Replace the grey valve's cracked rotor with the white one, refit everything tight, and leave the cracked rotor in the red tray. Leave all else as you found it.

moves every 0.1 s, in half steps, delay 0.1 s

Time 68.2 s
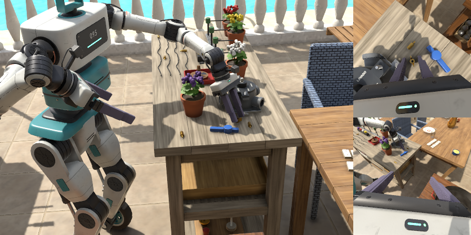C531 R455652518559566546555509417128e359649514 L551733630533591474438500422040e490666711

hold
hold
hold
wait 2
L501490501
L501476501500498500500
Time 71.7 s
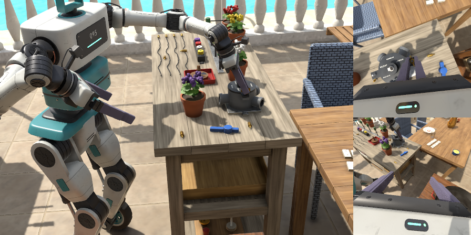C531 R455652518559566546555509417128e359649514 L561710645542591494485500401016e492655712

hold
hold
L501498499
L501500499
L499504499
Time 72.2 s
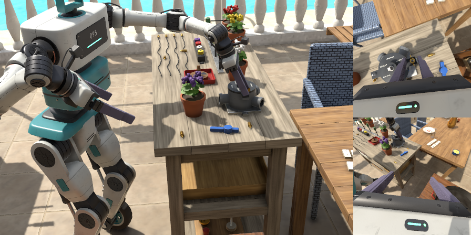C531 R455652518559566546555509417128e359649514 L561710645542591494485500401040e492655712

L513506487
L543504469
L540500452
L500500443
L458498455
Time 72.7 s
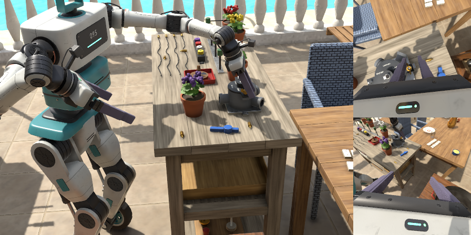C531 R455652518559566546555509417128e359649514 L567711639541591494485500401040e492655702

L424498480
L424502519
L450502549e497500571
L498500558
L545500548501498501500
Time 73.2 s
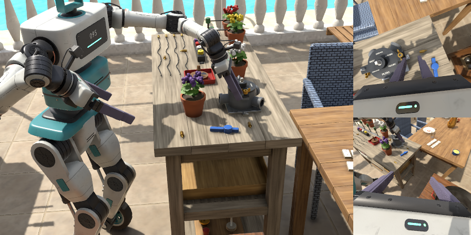C531 R455652518559566547555509417128e359649514 L552711638542590493485500401040e492656710

L571502520
L578500482
L547500451
L502498439
L459496453
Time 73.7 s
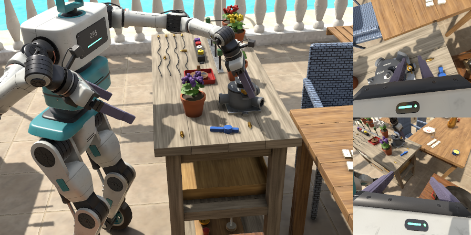C531 R455652518559566546555509417128e359649514 L567711640541591495486500401040e493654702

L425498478
L424502517
L446502545
L497500557
L544502547
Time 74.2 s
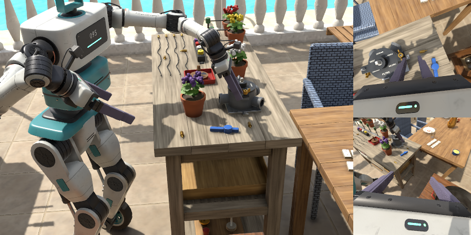C531 R455652518559566547555509417128e359649514 L553710638543590494485500401040e492655710

L571502520
L578500482
L548500452
L502498439
L459498453
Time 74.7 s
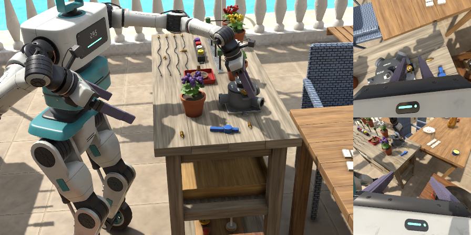C531 R455652518559566546555509417128e359649514 L567711639541591495486500401040e493654702

L425498478
L424502517
L447502546
L495500558
L545502548
